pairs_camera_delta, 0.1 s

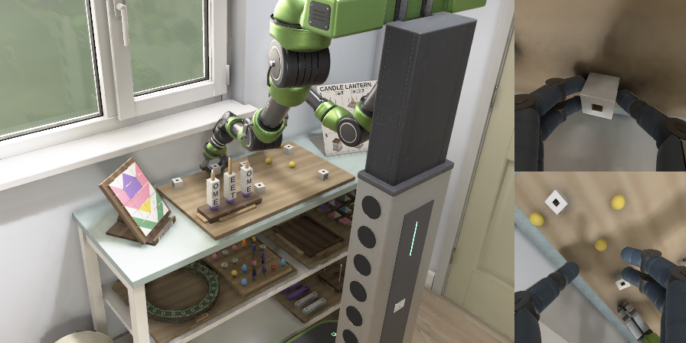R 86 -193 2118, -3 87 49, 17 49 -85, 43, tips 0 -30 145, 12 29 146, -12 29 147. L -162 -13 2108, -5 58 81, -87 38 -32, 31, tips 0 25 145, 12 -23 146, -12 -24 146. Base. Camera 1075, 3 -87 -49

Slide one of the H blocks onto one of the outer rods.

R: position x=+0 y=+0 z=+0 rotation rx=+0.0 ry=+0.0 rz=+0.0 grip=-1 thumb thumb_x=+0 thumb_y=+0 thumb_z=+0 index index_x=+0 index_y=+0 index_z=+0 middle middle_x=+0 middle_y=+0 middle_z=+0 | L: position x=+0 y=-2 z=+0 grip=-14 thumb thumb_x=+0 thumb_y=-13 thumb_z=-4 index index_x=+0 index_y=+10 index_z=-3 middle middle_x=+0 middle_y=+10 middle_z=-3 | base forward=+0 left=+0 turn_left=+0.0
